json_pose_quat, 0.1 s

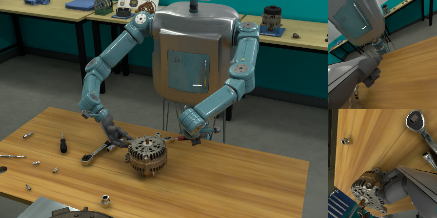R 563 -92 130, 13 99 1, 0 1 -100, 7, tips 19 38 123, 22 67 126, 4 53 121. L 502 170 99, -3 16 -99, 89 45 4, 0, tips 54 -100 78, 24 -43 56, 5 -40 54. Base. Camera 1671 512 958, -81 -33 -48, -37 93 -1
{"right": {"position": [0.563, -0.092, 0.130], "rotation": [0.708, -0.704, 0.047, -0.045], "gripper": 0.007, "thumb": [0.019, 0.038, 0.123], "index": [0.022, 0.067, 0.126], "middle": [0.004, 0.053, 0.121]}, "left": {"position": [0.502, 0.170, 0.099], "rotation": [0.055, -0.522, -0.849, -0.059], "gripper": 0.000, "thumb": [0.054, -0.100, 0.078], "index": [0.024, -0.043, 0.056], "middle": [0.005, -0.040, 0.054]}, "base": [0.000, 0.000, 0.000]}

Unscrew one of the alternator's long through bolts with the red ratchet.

{"right": {"position": [0.562, -0.092, 0.126], "rotation": [0.708, -0.704, 0.048, -0.042], "gripper": 0.000, "thumb": [0.024, 0.067, 0.107], "index": [0.020, 0.047, 0.120], "middle": [0.004, 0.053, 0.122]}, "left": {"position": [0.483, 0.158, 0.099], "rotation": [0.063, -0.446, -0.891, -0.059], "index": [0.023, -0.048, 0.055], "middle": [0.005, -0.046, 0.052]}}
